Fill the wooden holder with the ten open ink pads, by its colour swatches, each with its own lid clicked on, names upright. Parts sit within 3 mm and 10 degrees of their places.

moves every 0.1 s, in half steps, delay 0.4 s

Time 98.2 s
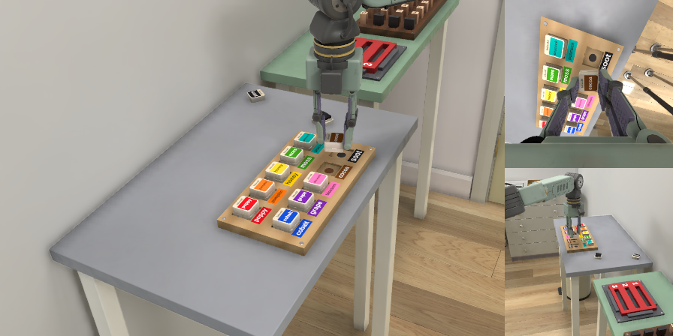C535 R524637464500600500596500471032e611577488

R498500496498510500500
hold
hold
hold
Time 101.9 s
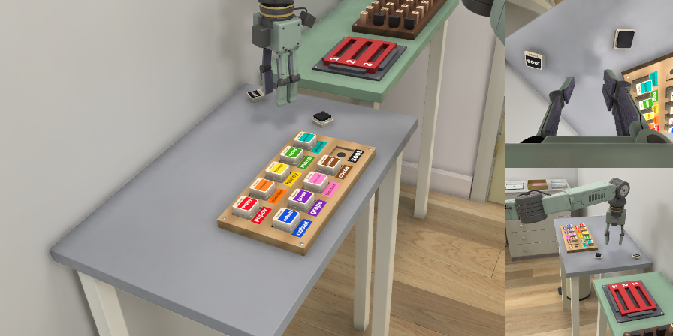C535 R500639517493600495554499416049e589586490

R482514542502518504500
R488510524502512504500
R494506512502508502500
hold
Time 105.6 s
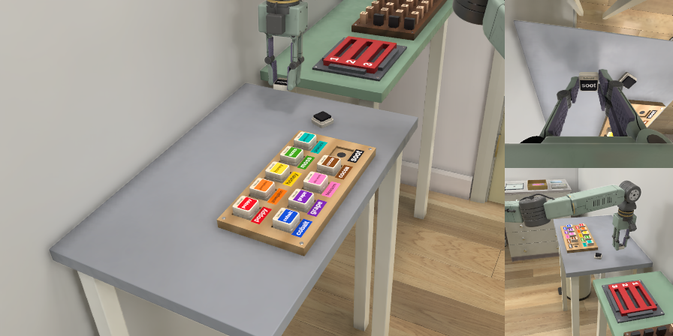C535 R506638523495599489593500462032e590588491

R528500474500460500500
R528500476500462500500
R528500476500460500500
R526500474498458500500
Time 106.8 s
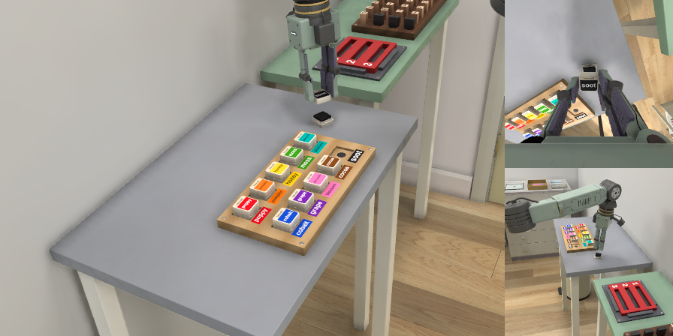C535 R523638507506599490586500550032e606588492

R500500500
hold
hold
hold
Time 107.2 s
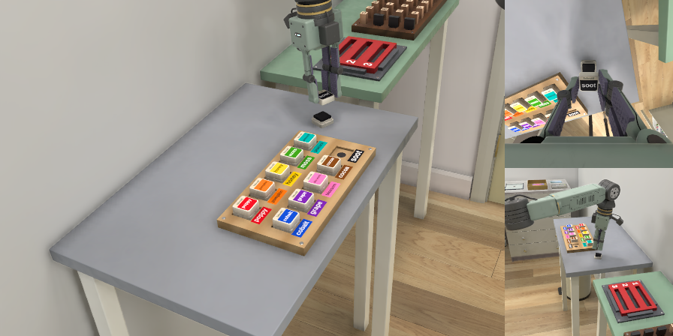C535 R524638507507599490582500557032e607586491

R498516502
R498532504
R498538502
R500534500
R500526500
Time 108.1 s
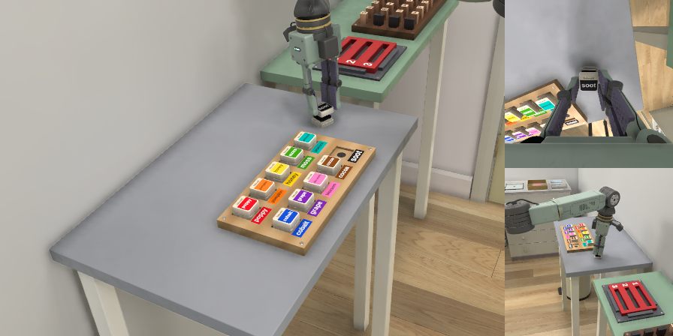C535 R523646507507599490582500557032e607590492

R500524500
R500534500
R500540502
R500542502
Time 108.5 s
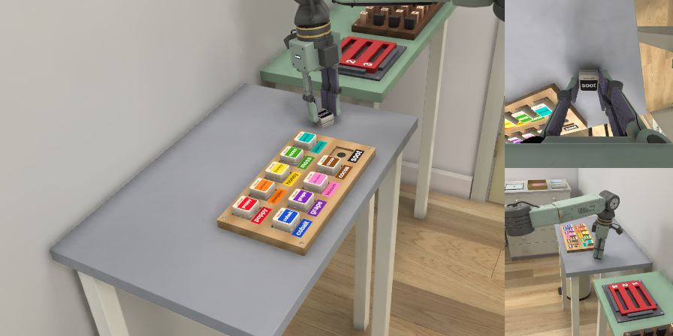C535 R523649507507599490582500557032e607591493

hold
hold
R500498502
R500456498
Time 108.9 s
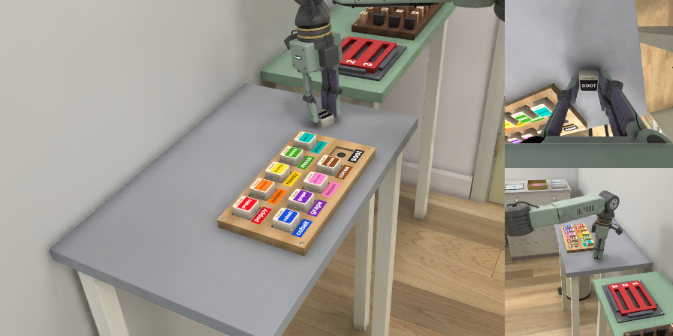C535 R523649507507599490582500557032e607592493

R502434478500490500500
R508440454500480500500
R510464430500474500500
R513484414498474500500
R515494406498472500500
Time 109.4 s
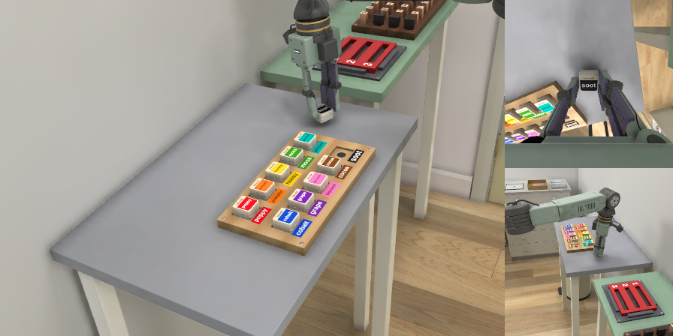C535 R524642506507599490581500559032e607588492

R513498408498472500500
R511502418498472498500
R510504434500474498500
R506504456498478500500
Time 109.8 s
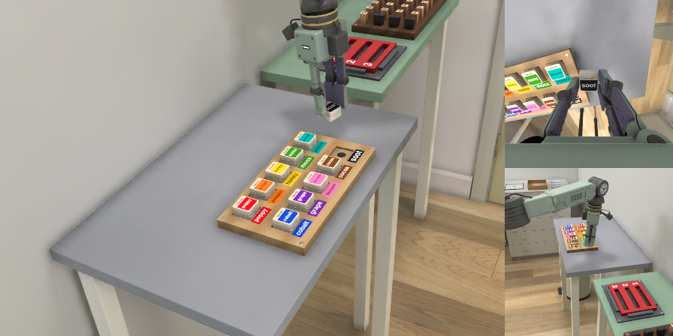C535 R526637489508599492568500573032e611584491

R502502476498486500500
R500502490498492500500
hold
R500500500
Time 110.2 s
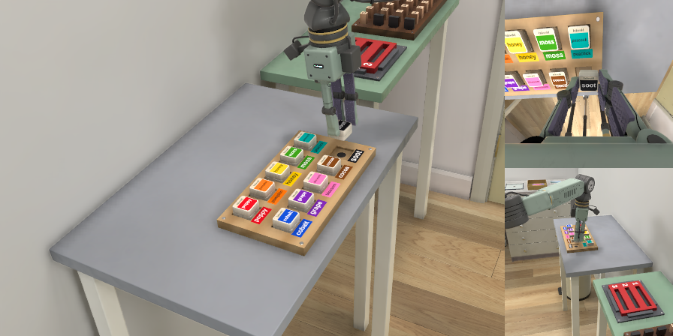C535 R528638475510599494553499585032e611584491

hold
hold
R500516500
R500532498
R500534498
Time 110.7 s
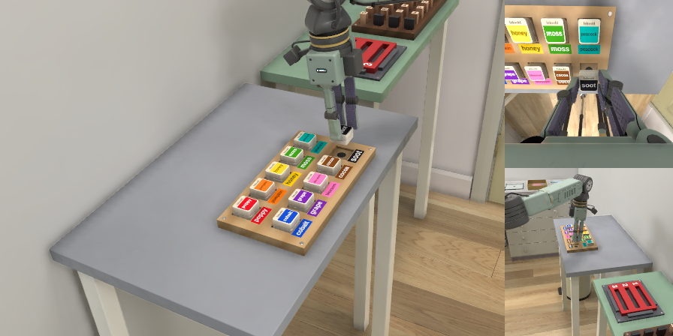C535 R528638473511599494550500587032e611584491

R500526500
R500518500
R500514500
R500512500
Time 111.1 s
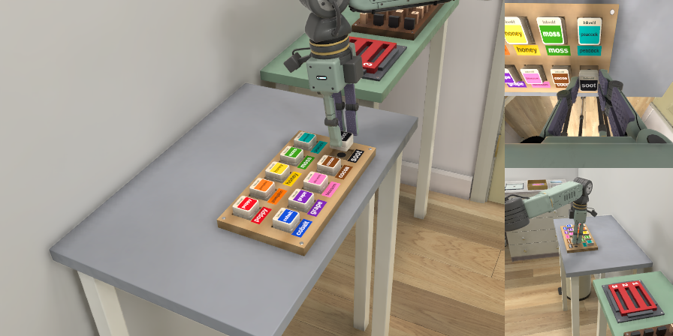C535 R528643473511599494550500586032e611586491

R500510500
hold
hold
R500502500500500500510
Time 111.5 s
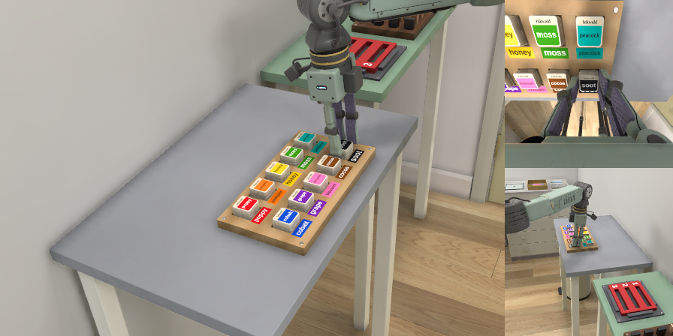C535 R528646473511599494550500586032e611587492

R500500500500500500509
hold
R500494500
R500476500e498494498
R502458500e498486496
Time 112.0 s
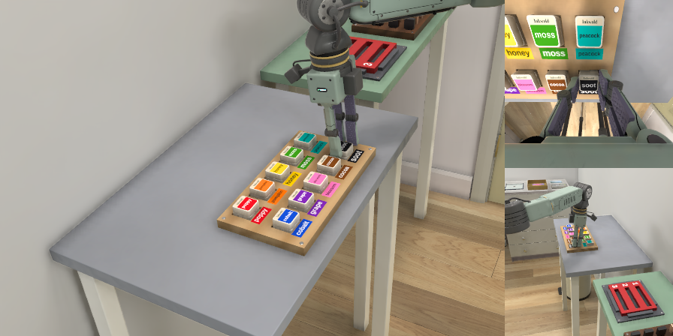C535 R528646473511599494550500586033e611588492

R512456490e508480494
R526462476500500500519e524482494
R542456462
R552446452
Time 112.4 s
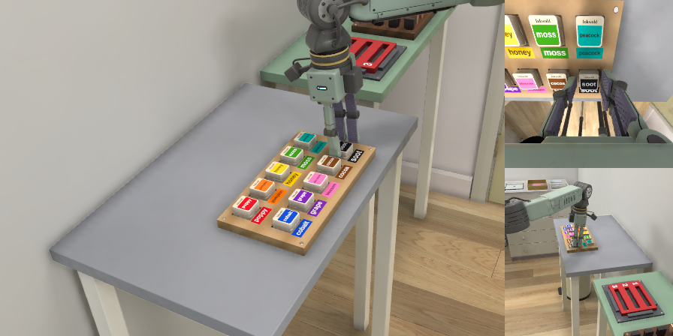C535 R528643473511599494550500586041e611586491

R558440448
R556442448
R550450454
R538462466
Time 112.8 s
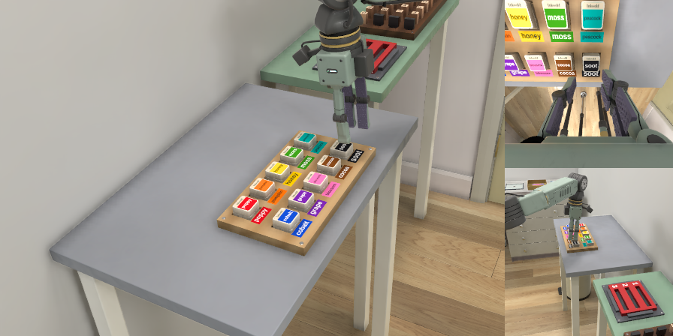C535 R535633467510599494550500586050e618581489

R524474478
R514484486
hold
R502498498
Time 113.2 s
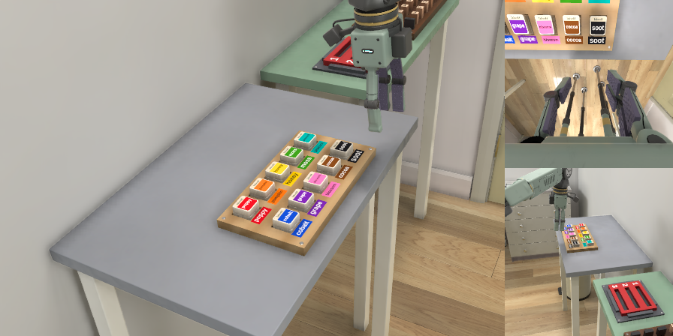C535 R545623458510599495550500586060e624577486

hold
hold
hold
hold
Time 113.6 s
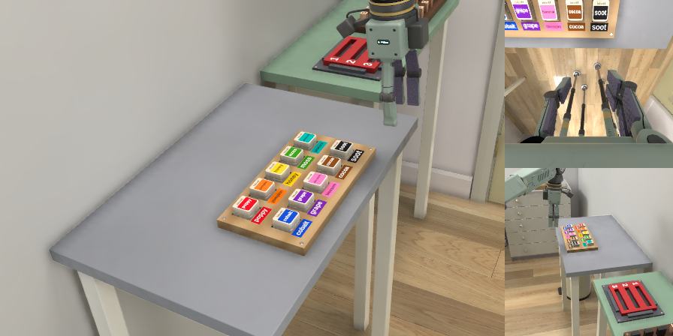C535 R548619455510599494550500586060e627575485

hold
hold
hold
hold
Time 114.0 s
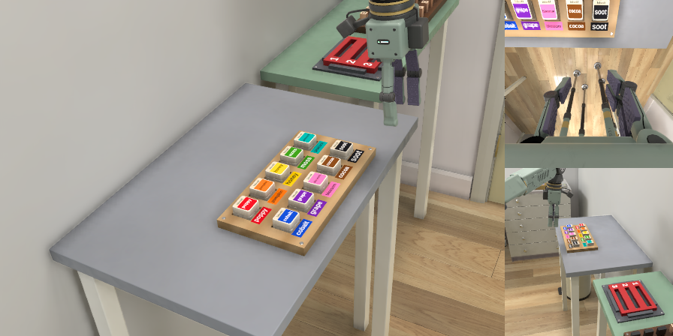C535 R548619455510599494550500586060e627575485

hold
hold
hold
hold
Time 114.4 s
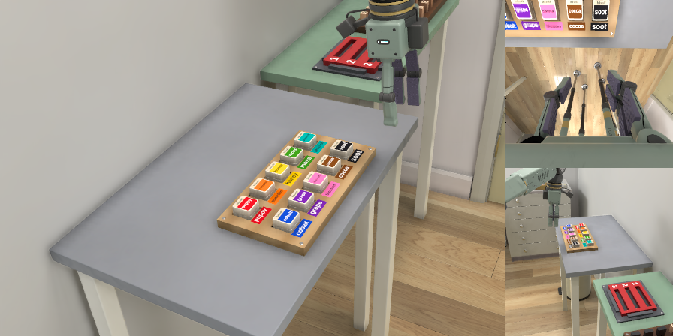C535 R548619455511599494550500586060e627575485

done
